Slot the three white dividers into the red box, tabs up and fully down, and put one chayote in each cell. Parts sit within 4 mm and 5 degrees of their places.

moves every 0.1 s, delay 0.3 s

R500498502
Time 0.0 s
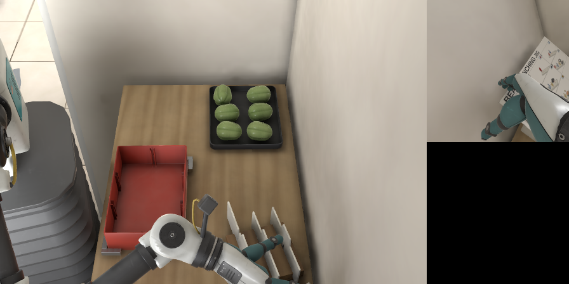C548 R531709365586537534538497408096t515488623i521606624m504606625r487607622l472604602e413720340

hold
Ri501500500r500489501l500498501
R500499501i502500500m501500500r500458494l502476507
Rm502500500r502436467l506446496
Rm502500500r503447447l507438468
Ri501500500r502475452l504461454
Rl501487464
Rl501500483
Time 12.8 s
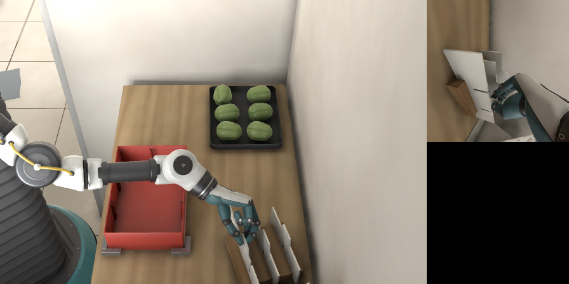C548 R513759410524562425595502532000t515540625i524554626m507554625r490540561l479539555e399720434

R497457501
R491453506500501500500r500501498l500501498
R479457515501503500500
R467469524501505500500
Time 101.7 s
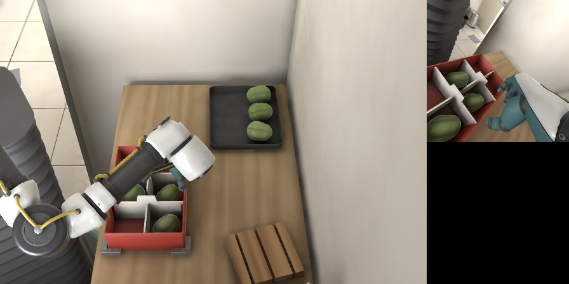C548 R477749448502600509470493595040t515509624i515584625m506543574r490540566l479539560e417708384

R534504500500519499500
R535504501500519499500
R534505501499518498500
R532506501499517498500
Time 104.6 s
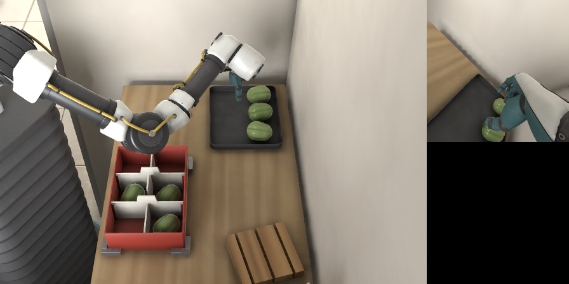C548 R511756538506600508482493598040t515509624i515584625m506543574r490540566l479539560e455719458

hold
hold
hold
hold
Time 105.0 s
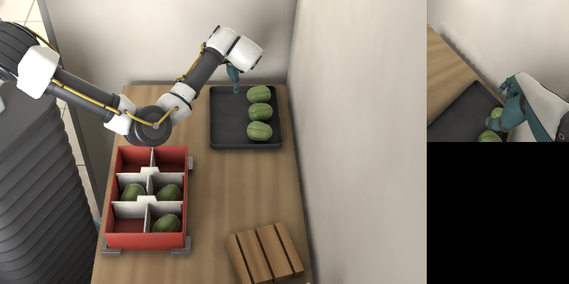C548 R510755540506599508481493598040t515509624i515584625m506543574r490540566l479539560e456719460

R506499503500504500500
R514499506500509500500
R521500510500514499500
R525500512500516499500
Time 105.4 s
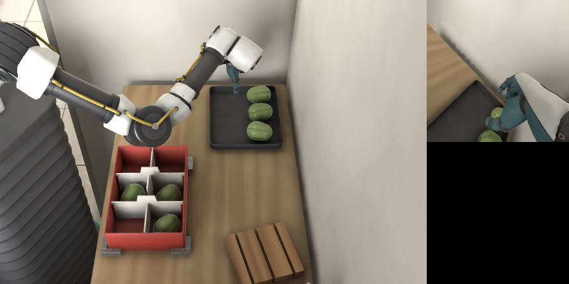C548 R511756541506599508482493598040t515509624i515584625m506543574r490540566l479539560e456719461

R526500512500517499500
R525499511500516499500
R521499510500514499500
R517499508500511498500
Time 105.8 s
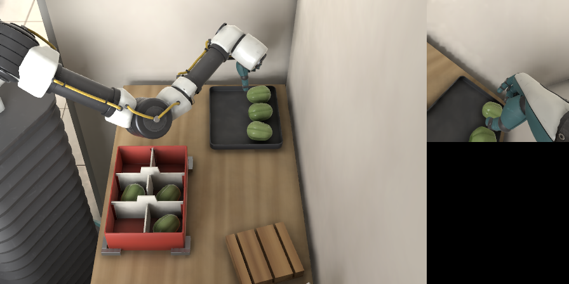C548 R523756546508599506506493600040t515509624i515584625m506543574r490540566l479539560e456719471

R511499505500508499500
R508498503500506499500
hold
hold
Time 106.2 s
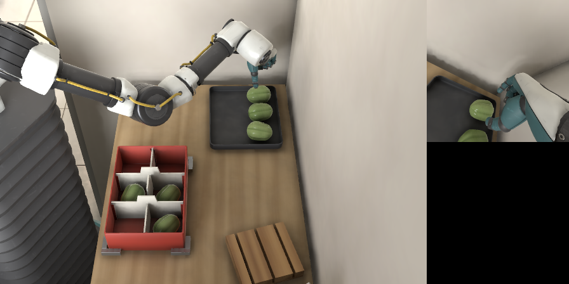C548 R530757549510599505520493598040t515509624i515584625m506543574r490540566l479539560e456717479

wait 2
R499498500
R499504500501498500500
R498513499501495500500
R497522498500493499500
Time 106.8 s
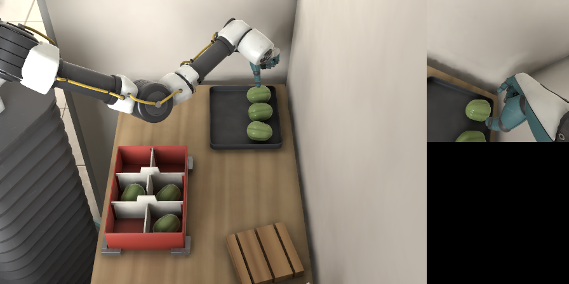C548 R531757549510599505522493597040t515509624i515584625m506543574r490540566l479539560e456717480

R497526499500494499500
R498524499
R498520499500498500500
R498515499
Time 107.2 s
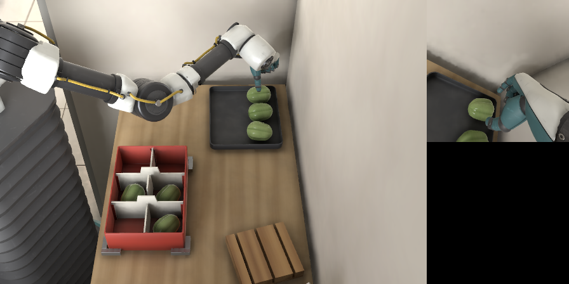C548 R531764549511599506515492599040t515509624i515584625m506543574r490540566l479539560e456716482

R498511500
R498507499
hold
R498499499
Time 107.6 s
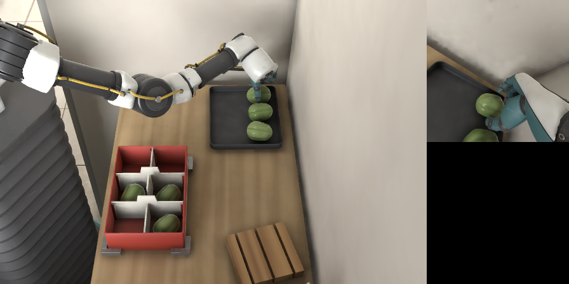C548 R531773549510599506513492599040t515509624i515584625m506543574r490540566l479539560e455716485

hold
Rt500511500i500489500
Rt500512500
Rt500511500i500488500
Rt501500500i501498500
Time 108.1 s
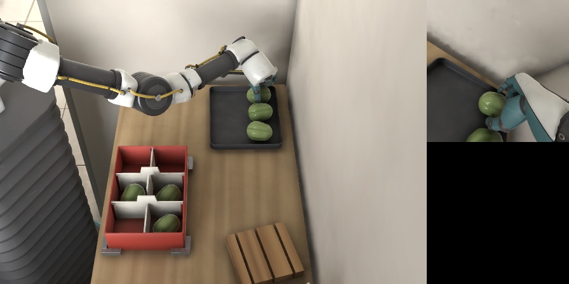C548 R531774549510599506513492599040t515509624i515584625m506543574r490540566l479539560e455716485

Rt501504499i502492499m500500499r500500499l500500499
Rt501510499i502488498m500500497r500500497l501500497
Rt500513498i501488498
Rt500515498i501487498m500500497r500500497
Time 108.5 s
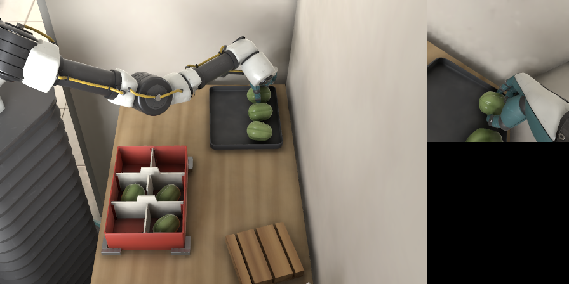C548 R531774549510599506513492599032t515514625i515577626m506543574r490540566l479539560e455716485

Rt500515498i501487498m500500497r500500497l501500497
Ri501486498m500500497
Rm500500497r500500497
Rm500500497r500501497l500500498
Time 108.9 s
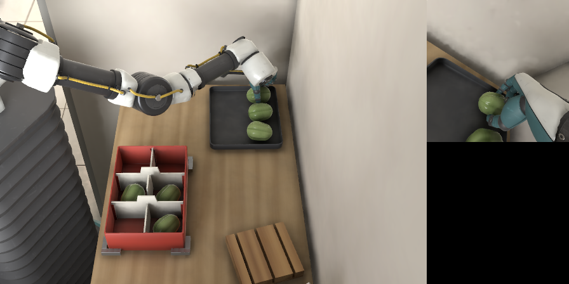C548 R531774549510599506513492599029t515516624i515576625m506543569r490540562l479539556e455716485

hold
R498496499m500500497r500501497l500501498
R497496498
hold
Rm500501498r500501499l500501499
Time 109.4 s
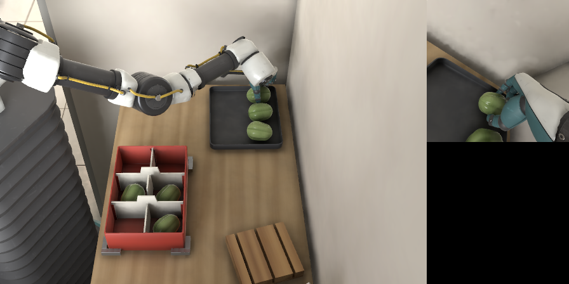C548 R531774549510599506513492599029t515516624i515576626m506543566r490541559l479539553e455716485

hold
hold
R498486500m500501500r499501499l500501499
R498474500
R498462499
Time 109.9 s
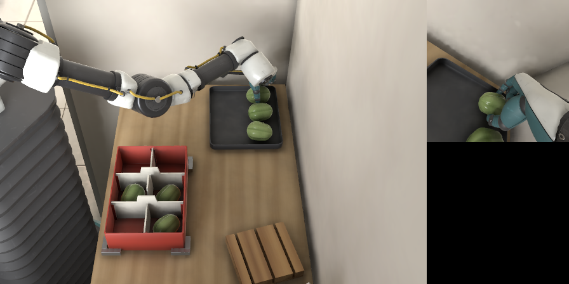C548 R531774549510599506513492599029t515515624i515575626m506544563r490542557l479541552e455716484

R496458498500499500500
R486457495500494500500
R474462491500488500500
R464476488500484500500
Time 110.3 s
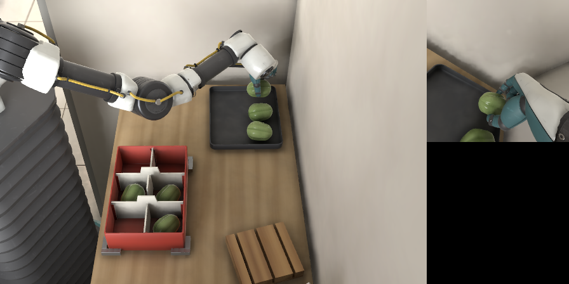C548 R530764549511599506513492599030t515515624i515575626m506545563r490542556l478542551e456716480

R459488486500481501500
R457495486500480501500
R458495487500479501500
R457496487500479501500
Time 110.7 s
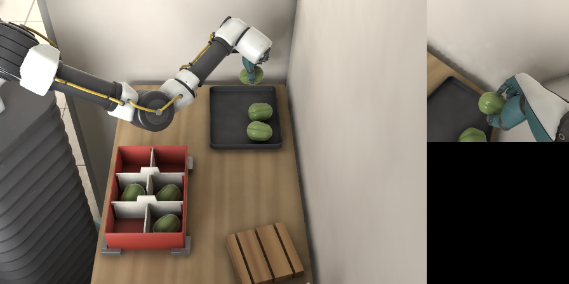C548 R520752545510599508496492600030t515515624i515575626m506545563r490542556l478542551e457718467

R458496487500480501500
R458496486500480501500
R458495486500480501500
R458496486500480500500
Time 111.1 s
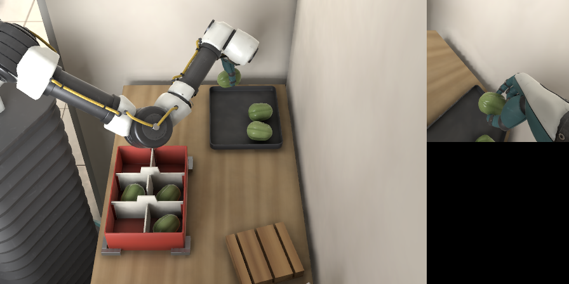C548 R501750539507599510464493593030t515515624i515575626m506545563r490542556l478542551e457717454

R458496487500480500500
R458496487500480501500
R459496487500480501500
R461496488500480501500
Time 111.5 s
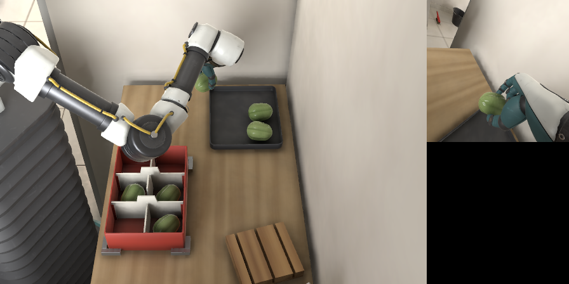C548 R484749534504599511440493580030t515515624i515575626m506545563r490542556l478542551e457714444

R462496488500481501500
R466496490500484501500
R472496492500487500500
R479497494500490500500
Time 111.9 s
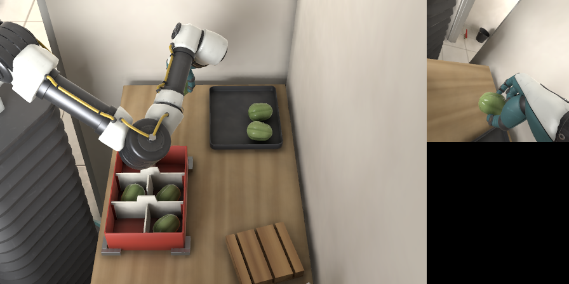C548 R470748529500599512422493562030t515515624i515575626m506545563r490542556l478542551e457711439

R485498496500493500500
R492498498500496501500
hold
hold
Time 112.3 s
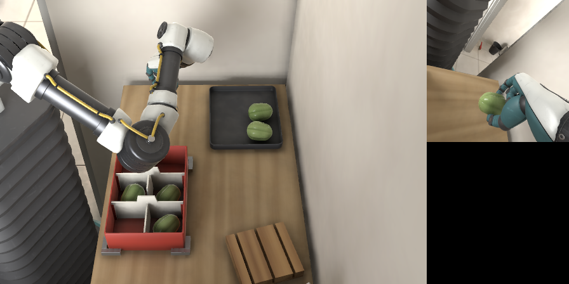C548 R459747526499599512413493548030t515515624i515575626m506545563r490542556l478542551e457711437

hold
hold
hold
R499499501
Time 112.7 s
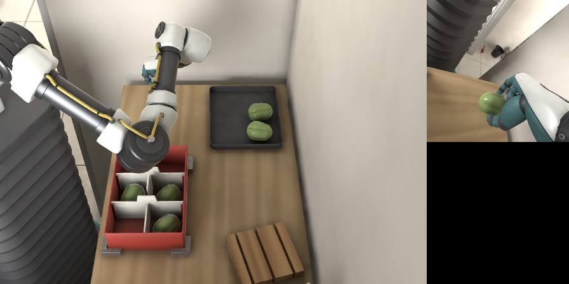C548 R458747526497599512412492546030t515515624i515575626m506545563r490542556l478542551e457711438

R499500502
hold
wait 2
B498498496
B492494482
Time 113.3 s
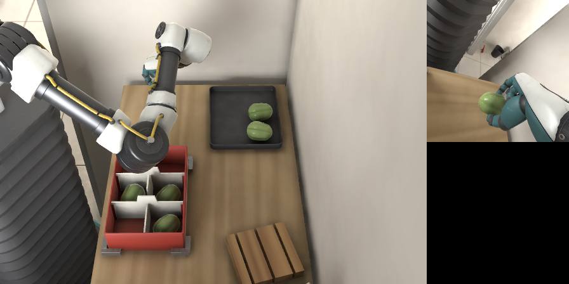C548 R458748526497599512412492546030t515515624i515575626m506545563r490542556l478542551e457712438

B483488465
B476483450
B472480442
B471480440
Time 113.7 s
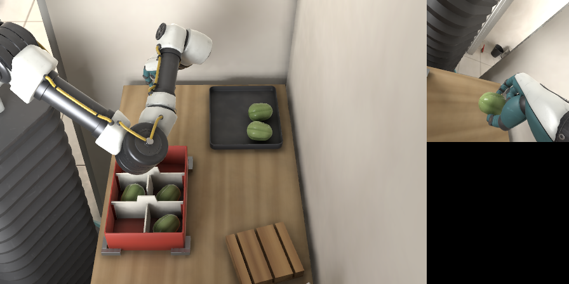C548 R460748521498599512413492549030t515515624i515575626m506545563r490542556l478542551e455711428

B473482446
R498498505 B480486458
B489492475
hold
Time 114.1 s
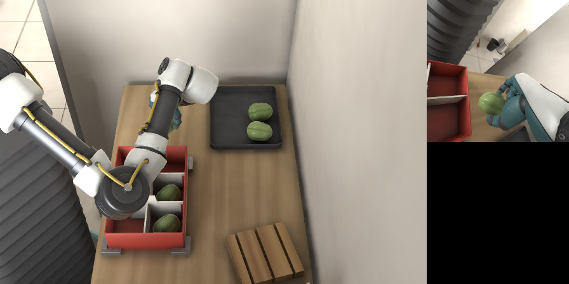C548 R466748481500599513424492564030t515515624i515575626m506545563r490542556l478542551e444712397

hold
hold
hold
hold
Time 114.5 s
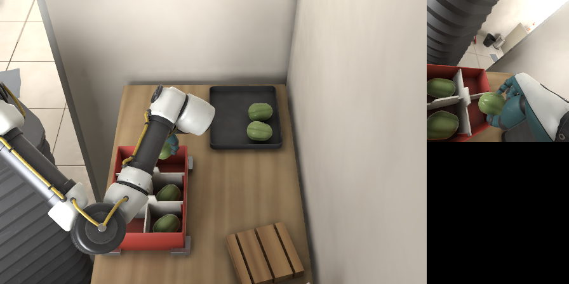C548 R465747473501599513427492568030t515515624i515575626m506545563r490542556l478542551e441713391

hold
hold
hold
hold
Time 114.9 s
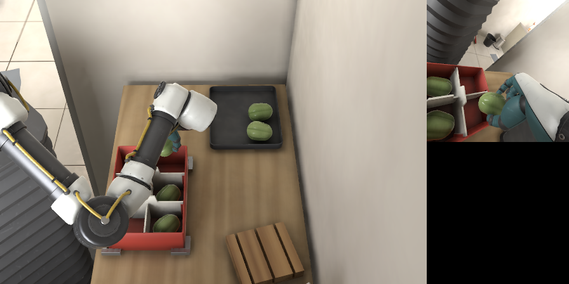C548 R466748474501599512427492568030t515515624i515575626m506545563r490542556l478542551e441712390

hold
R500511501
R500523501
R500531502
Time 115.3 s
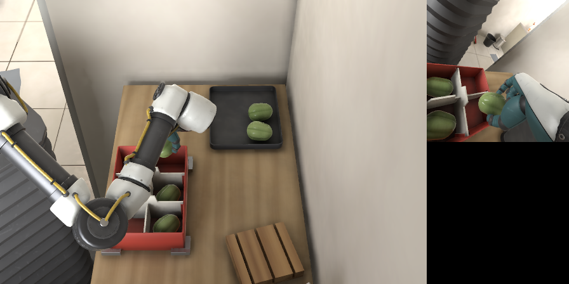C548 R466748474501599512427492568030t515515624i515575626m506545563r490542556l478542551e441712390

R500532502
R500532501
R499530501
R499525501
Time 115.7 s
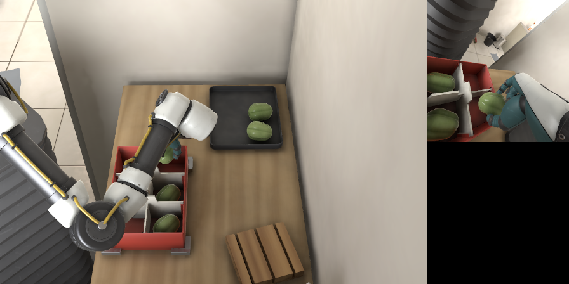C548 R466758474500599512427492568030t515515624i515575626m506545563r490542556l478542551e436721394

R499519500
R499514500
R499511500
R499506501
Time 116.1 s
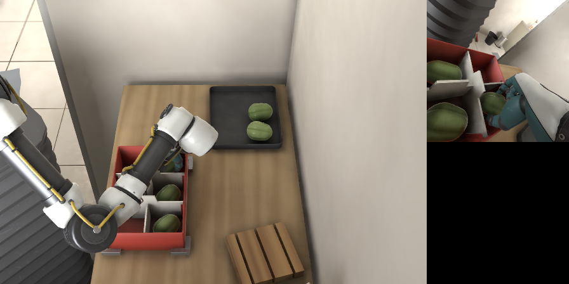C548 R466770474500599512427492568030t515515624i515575626m506545563r490542556l478542551e431728398

hold
hold
hold
hold
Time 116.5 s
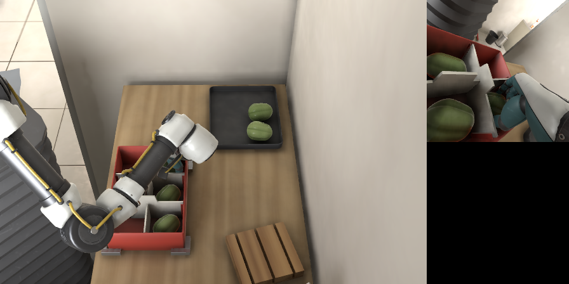C548 R466774474500599512427492568030t515515624i515575626m506545563r490542556l478542551e429730400

hold
R500497500
hold
R500498500
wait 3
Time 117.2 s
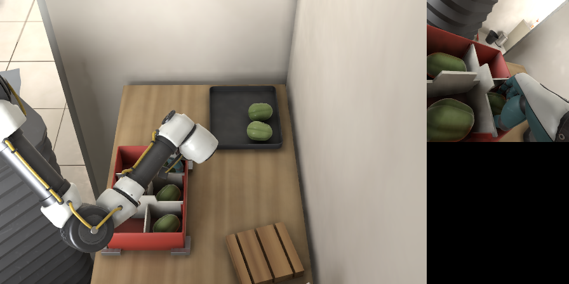C548 R466774474501599512427492568030t515515624i515575626m506545563r490542556l478542551e429730399

Rt501507499i501493499
Rt500499500i500499500
Rt500498500i500502500
Rt500498500i500503500
Rt500499500
Rt500499500
hold
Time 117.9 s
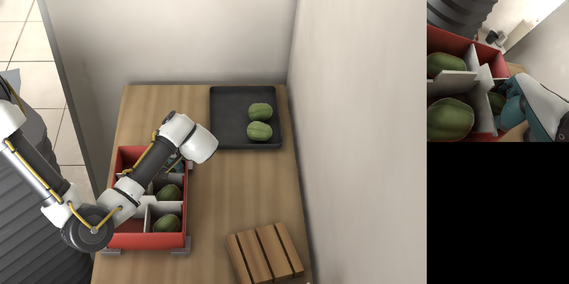C548 R466774474501599512427492568034t515513624i515578626m506545563r490542556l478542551e429730399

Rt500499500
R499493500
R499484500
R499472501
R499462501t500501500i500501500m500499503r500499502l500499501
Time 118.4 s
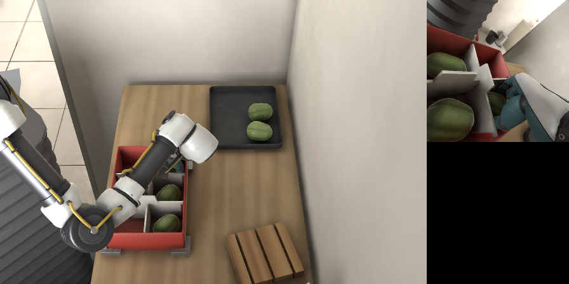C548 R466773474501599512427492568035t515512625i515579626m506545563r490542556l478542551e430729399

R502458503500502500500m500499507r501497503l501497503
R509460506500506500500m500498508r500498506l501498505
R518471512500511501500i500501500m500499507
R526486517500515501500m500500505r500500503l500500503
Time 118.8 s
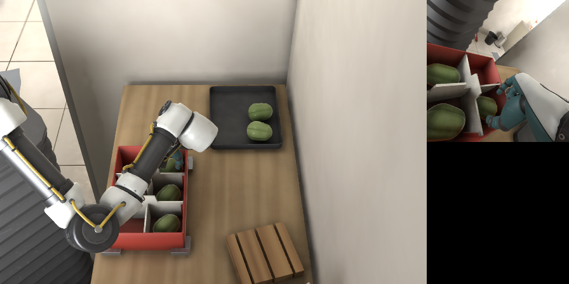C548 R467760474501599512428493568034t515512625i515579626m506544566r490541558l478540552e436721394

R530497520500518501500i500501500r500500502l500501503
R531501520500519501500r500500502l500500504
R532501520500519501500t500499500i500501500r500500502l500500502
R532502520500519501500r500500502l500500501
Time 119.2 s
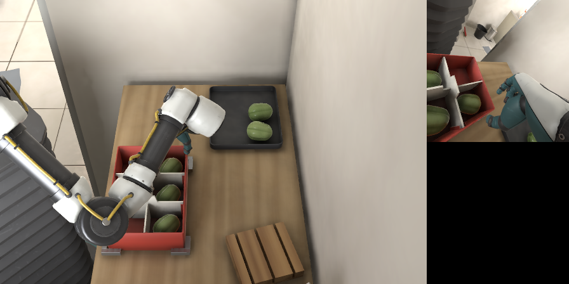C548 R477753480502599512442492581034t515513625i515580626m506543574r490540562l478539557e439721400

R532502519500519500500i500501500r500500502l501500501
R531501519499519500500
R531501519500519500500t500499500i500501500
R531501520500519500500i500501500
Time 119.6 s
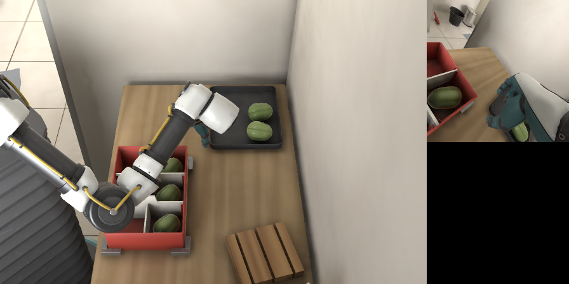C548 R492754489503599511470491595035t515512625i515581626m506544574r490540565l479539559e440726412

R531501519500519500500t500499500i500501500
R531500519500519500500i500501500
R532501519500520500500t500499500i500501500
R532501519499520500500i500501500
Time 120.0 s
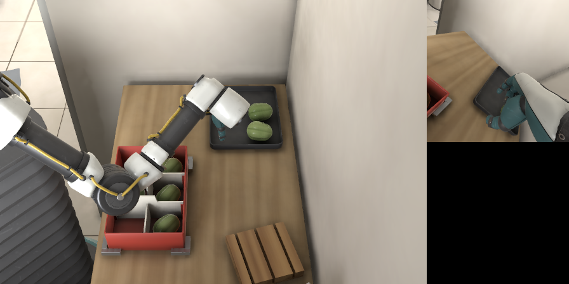C548 R504755496504599510493491599037t515511625i515582626m506544574r490540566l479539560e441727425

R531501519499519500500t500499500i500501500
R529500518500518500500t500499500i500501500
R527500516500516500500t500499500i500501500
R523500513500514499500
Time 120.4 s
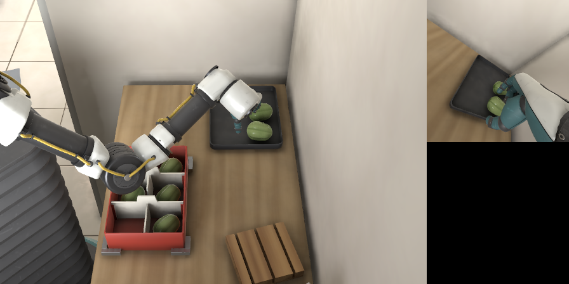C548 R517756503505600508520491598038t515511625i515583626m506544574r490540566l479539560e444725439

R517500510500511499500
R512499507500508499500
R507498505500505499500
hold
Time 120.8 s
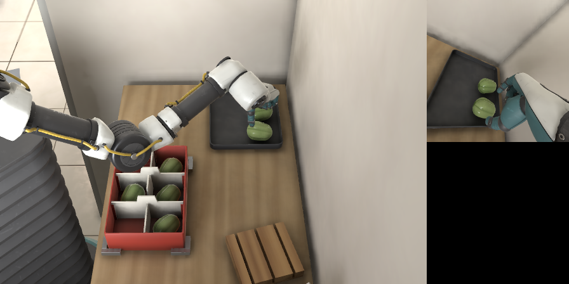C548 R527757509505600507539492592039t515510625i515584626m506544574r490540566l479539560e446721449

hold
hold
hold
hold
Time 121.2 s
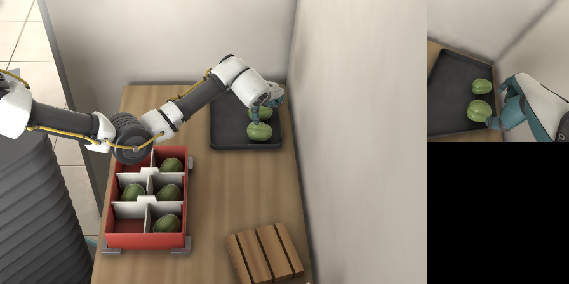C548 R529757510506600507543491590039t515510625i515584626m506544574r490540566l479539560e446719452

R498498500
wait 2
R497508500500504500500
R496519500500507501500
R495527500500507501500
R497526500500505500500
R498522500
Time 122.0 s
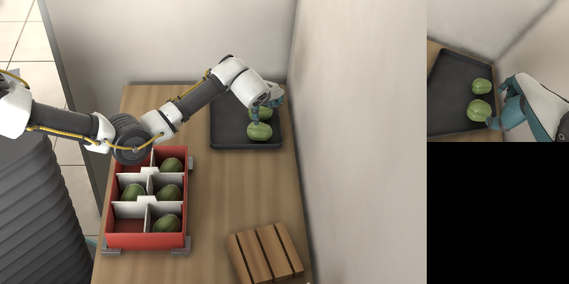C548 R529759510506600506546491588039t515510625i515584626m506544574r490540566l479539560e444721452

R498518500
R498514500
R498510500
R499505500
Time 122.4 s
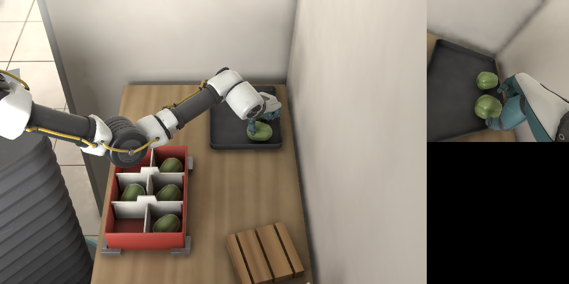C548 R529770510506600506551492585039t515510625i515584626m506544574r490540566l479539560e442723452

R499500500
hold
Rt500506500i500494500
Rt500512500i500488500
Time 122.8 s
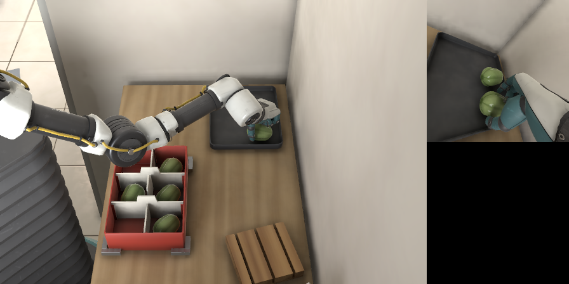C548 R529774510506600506551492585039t515510625i515584626m506544574r490540566l479539560e442723453

hold
Rt500499500i500499500
Rt500503499i501494499m500500499r500500499l500500499
Rt501509498i502489498m500500497r500500497l500500497
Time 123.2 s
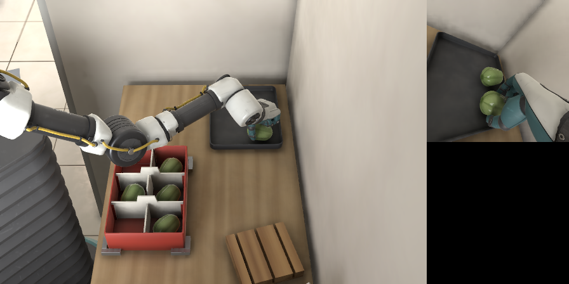C548 R529774510506600506551492585032t515515625i514579626m506544574r490540566l479539560e442723453

R498498500t501513498i502488498
Rm500500497r500500497
Rt501515498i501487498m500500497r500500497l501501497
Rm500500497
